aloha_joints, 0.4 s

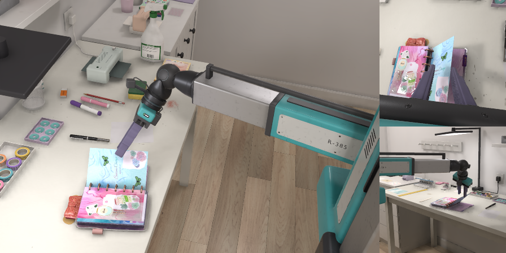R joints -70 86 203 32 -72 -33, 190 789 104, -39 41 -83, 92 19 -34, 36. Torso joints 603. Camera -737 460 962, 78 11 -61, 20 -98 9
[-1.226, 1.504, 0.203, 0.558, -1.255, -0.573, 0.28, 0.603]

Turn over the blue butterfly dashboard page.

[-1.345, 1.560, 0.158, 0.368, -1.177, -0.465, 0.28, 0.603]
